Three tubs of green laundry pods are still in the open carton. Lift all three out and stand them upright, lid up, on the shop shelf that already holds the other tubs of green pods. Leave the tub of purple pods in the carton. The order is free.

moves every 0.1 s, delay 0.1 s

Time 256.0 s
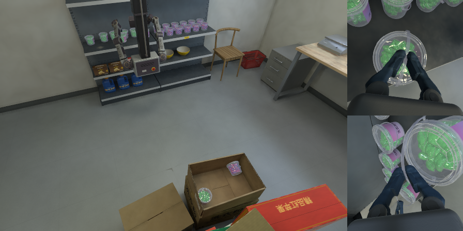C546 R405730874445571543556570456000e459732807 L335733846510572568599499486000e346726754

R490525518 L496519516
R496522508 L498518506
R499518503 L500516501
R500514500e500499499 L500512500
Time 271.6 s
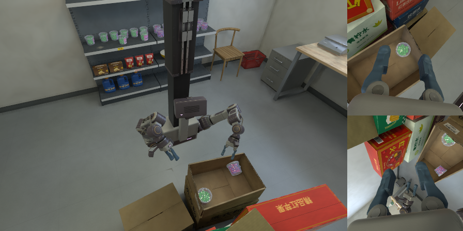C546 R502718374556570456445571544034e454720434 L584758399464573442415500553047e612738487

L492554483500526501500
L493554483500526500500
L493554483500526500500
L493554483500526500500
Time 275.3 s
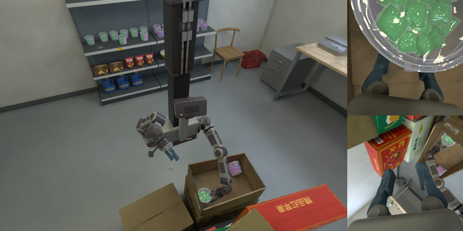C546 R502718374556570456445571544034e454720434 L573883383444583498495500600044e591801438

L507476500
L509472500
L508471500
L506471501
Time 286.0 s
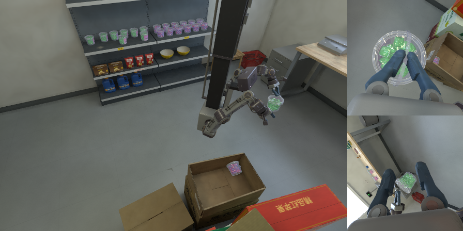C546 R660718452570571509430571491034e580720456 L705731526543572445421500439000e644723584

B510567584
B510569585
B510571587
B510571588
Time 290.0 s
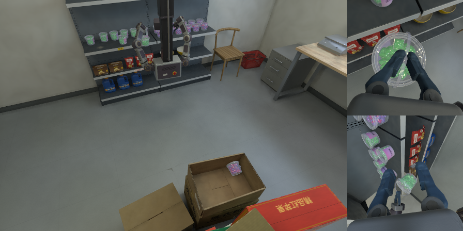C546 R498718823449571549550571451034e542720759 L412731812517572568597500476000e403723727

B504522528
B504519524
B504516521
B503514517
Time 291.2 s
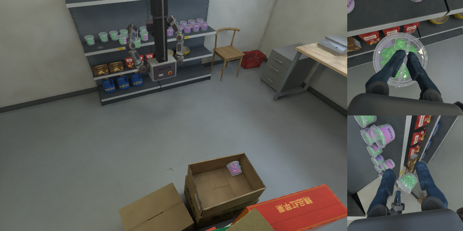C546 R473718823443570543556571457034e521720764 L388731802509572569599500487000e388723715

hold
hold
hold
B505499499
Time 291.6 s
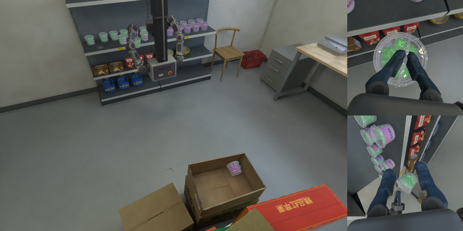C546 R473718823443570543556571457034e521720764 L388731802509572569599500487000e387723715

B518498498
B534497497
B548496496
B557495496
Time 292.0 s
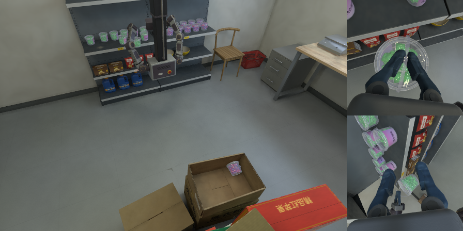C546 R471718831444571543555571456034e520720770 L386731811509572569599500487000e385723722

B559495495
B555495496
B545496496
B532497497
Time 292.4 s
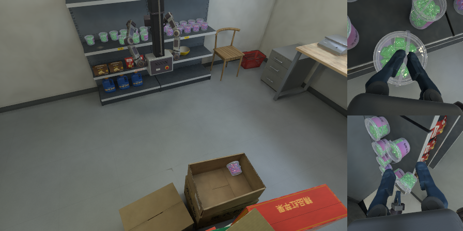C546 R465718854444570544555571456034e513720792 L380731835510572569599500485000e378723746

B516499498
hold
hold
hold
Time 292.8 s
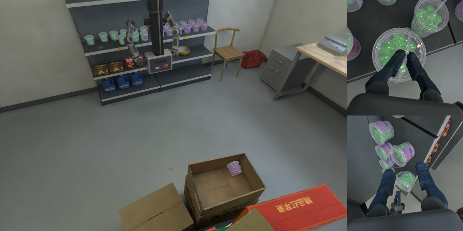C546 R464718860444570544555571455034e511720800 L378731841510572569599500485000e376723755

hold
hold
hold
hold
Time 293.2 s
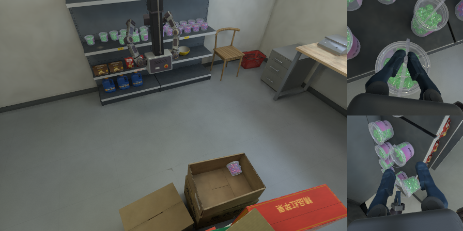C546 R464718860444570544555571456034e511720800 L378731841510572569599500485000e376723754

hold
hold
hold
hold
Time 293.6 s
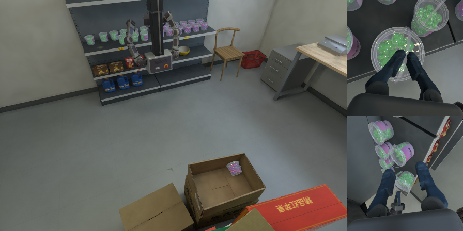C546 R464718860444570544555571455034e511720800 L378731841510572569599500485000e376723754

hold
hold
hold
hold
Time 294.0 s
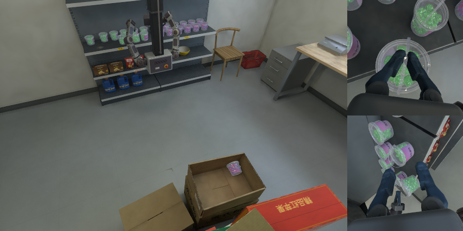C546 R464718860444570544555571455034e511720800 L378731841510572569599500485000e376723754

hold
hold
hold
hold
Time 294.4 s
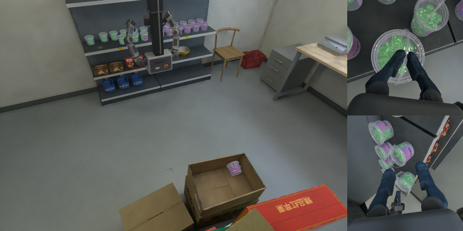C546 R464718860444570544555571455034e511720800 L378731841510572569599500485000e376723754

hold
hold
hold
hold
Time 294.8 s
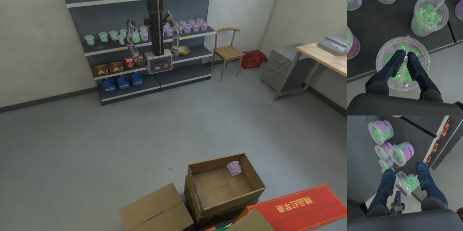C546 R464718860444570544555571455034e511720800 L378731841510572569599500485000e376723754

hold
hold
hold
hold
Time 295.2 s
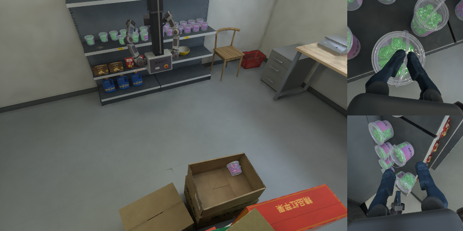C546 R464718860444570544555571455034e511720800 L378731841510572569599500485000e376723754

hold
hold
hold
hold
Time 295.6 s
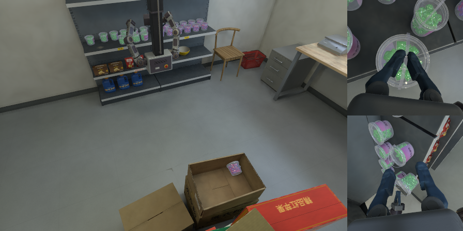C546 R464718860444570544555571455034e511720800 L378731841510572569599500485000e376723754

hold
hold
hold
hold
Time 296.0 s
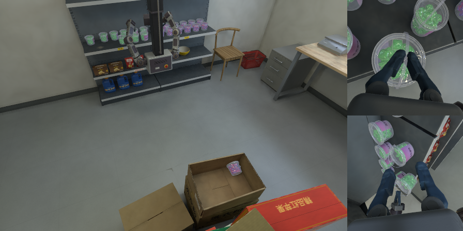C546 R464718860444570544555571455034e511720800 L378731841510572569599500485000e376723754

hold
hold
hold
hold
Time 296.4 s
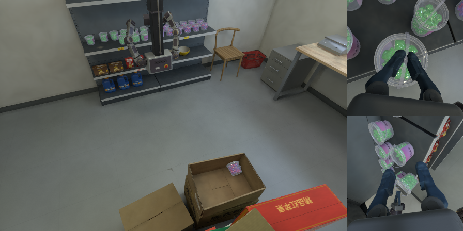C546 R464718860444570544555571455034e511720800 L378731841510572569599500485000e376723754

hold
hold
hold
hold
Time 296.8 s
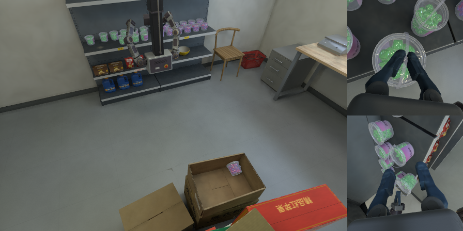C546 R464718860444570544555571455034e511720800 L378731841510572569599500485000e376723754

hold
hold
L496500508
L492501519
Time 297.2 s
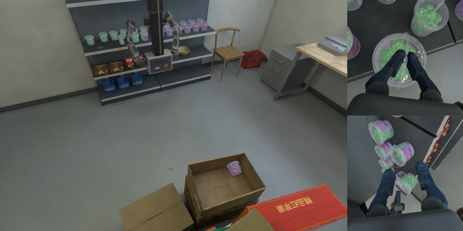C546 R464718860444570544555571455034e511720800 L378731841510572569599500485000e376723754

L485503534
L480504547
L476505554
L477507554
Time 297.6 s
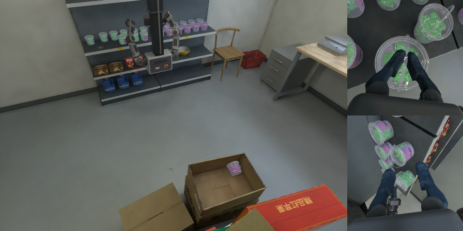C546 R464718860445570544555571455034e511720800 L374732851511572568599499485000e380724762

L482513542
L488519529
L493521516
L497520507
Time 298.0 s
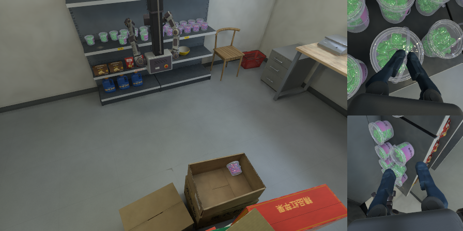C546 R464718860445570544555571455034e511720800 L369736864510572569599500485000e384731778

L499517502
L500514500e489501495
hold
hold
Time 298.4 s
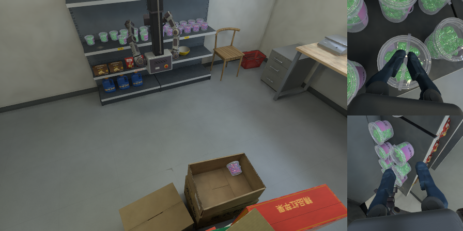C546 R464718860444570544555571455034e511720800 L368742865510572569599500485000e380732776

hold
hold
hold
hold
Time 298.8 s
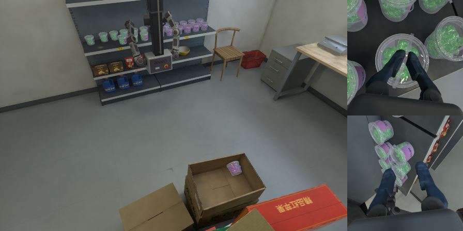C546 R464718860444570544555571455034e511720800 L368743865510572569599500485000e380732776

hold
hold
hold
L500501500500500500538
hold
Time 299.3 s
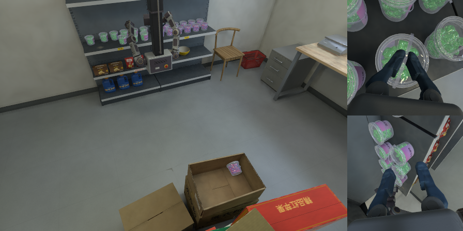C546 R464718860444570544555571455034e511720800 L368743865510572569599500485000e380732776

hold
L500500500
hold
hold
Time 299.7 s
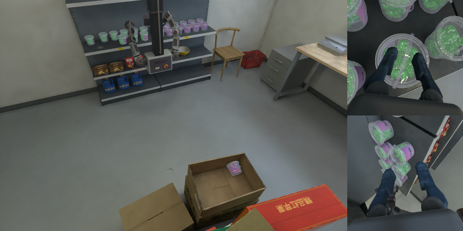C546 R464718860444570544555571455034e511720800 L368743865510572569599500485029e380732776

hold
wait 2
L500500499
L499497497
L499492493
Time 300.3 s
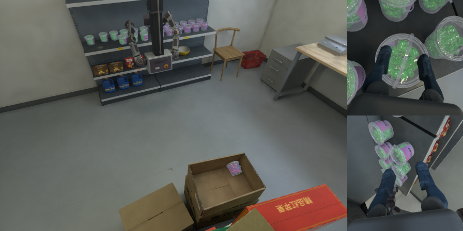C546 R464718860444570544555571455034e511720800 L368743865510572569599500485044e380732776

L498486487
L498478480
L500475469
L506477456
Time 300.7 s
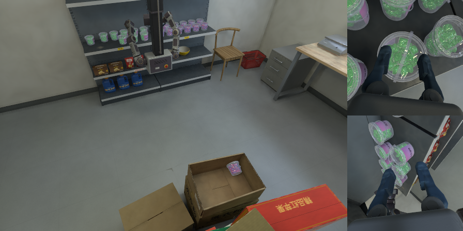C546 R464718860444570544555571455034e511720800 L368739862510572569599500485044e380731774

L513483444
L519490435
L524495430
L526499427
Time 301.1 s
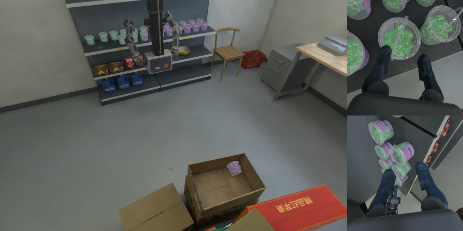C546 R464718860444570544555571455034e511720800 L370733847510571569599500485044e375725760

L523500438
L515501459
hold
L503501493
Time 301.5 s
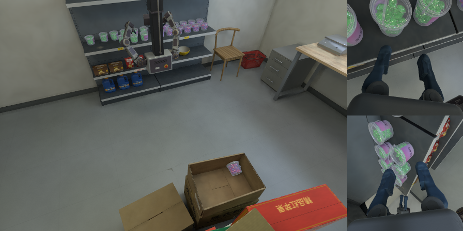C546 R464718859444570544555571455034e511720800 L377733828510571570599500485044e367726743

hold
hold
hold
hold
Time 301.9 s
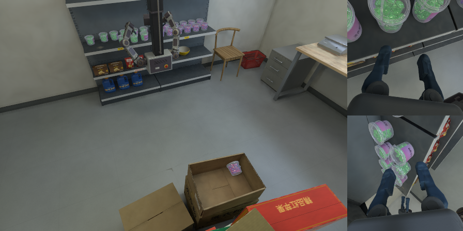C546 R464718860444570544555571455034e511720800 L378733826510572569599500485044e367726742

hold
hold
hold
hold
